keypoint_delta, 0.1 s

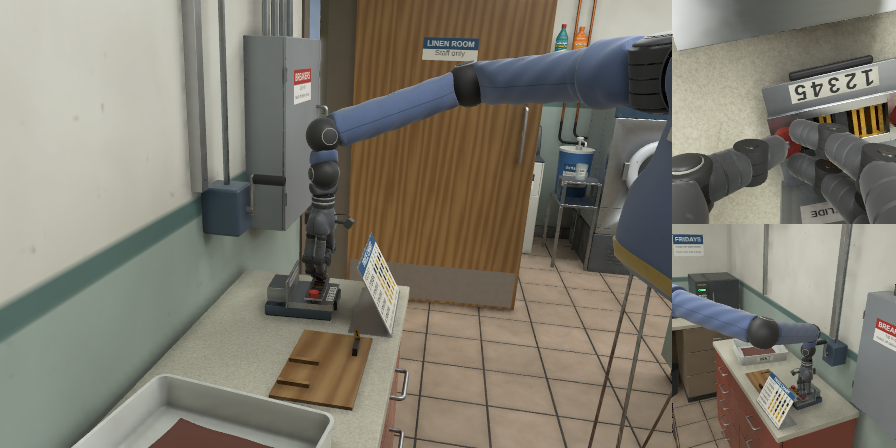R -22 562 1360, 0 100 0, -40 0 -92, 0, tips 0 -9 172, 15 13 177, -15 14 177. Camera 650, 1 30 95, 100 -3 0

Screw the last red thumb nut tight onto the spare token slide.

R500503500503500498499500500t500528482i500473485m500472486
